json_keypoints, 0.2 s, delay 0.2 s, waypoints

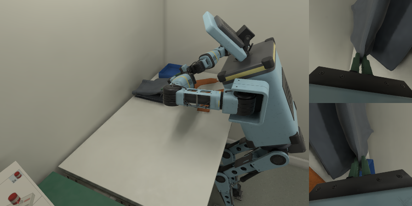R 578 -248 99, 84 1 -54, 54 0 84, 8. L 581 -30 102, 85 3 -52, -52 0 -85, 8. Base. Camera 67 1147 839, 37 -75 -55, -90 -43 -2
{"right": {"points": [476.7, -249.1, 163.5, 570.5, -247.8, 87.4, 585.5, -247.7, 111.1]}, "left": {"points": [479.0, -33.7, 164.6, 574.2, -29.9, 90.4, 588.7, -30.0, 114.3]}, "base": [0.0, 0.0, 0.000]}

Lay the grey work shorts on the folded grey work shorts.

{"right": {"points": [445.7, -249.6, 138.0, 542.8, -248.3, 66.3, 555.5, -248.2, 88.0]}, "left": {"points": [447.9, -34.0, 139.0, 545.7, -29.9, 68.3, 559.0, -30.0, 91.9]}, "base": [0.0, 0.1, 0.000]}
